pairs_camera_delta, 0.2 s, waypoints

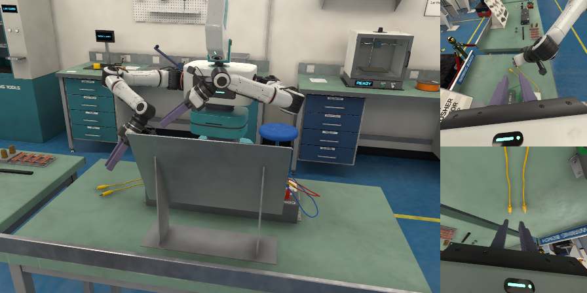R -432 75 1391, -54 84 -2, 42 26 -87, 30. L -201 -91 1299, -78 57 24, -1 -39 92, 30. Base. Camera 725, 3 -92 -39

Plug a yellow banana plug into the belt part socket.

R: position x=-23 y=+29 z=+7 rotation rx=+3.4 ry=-7.0 rz=+2.6 | L: position x=+0 y=+0 z=+0 rotation rx=+0.1 ry=-0.1 rz=+0.0 | base forward=+0 left=+0 turn_left=+0.0
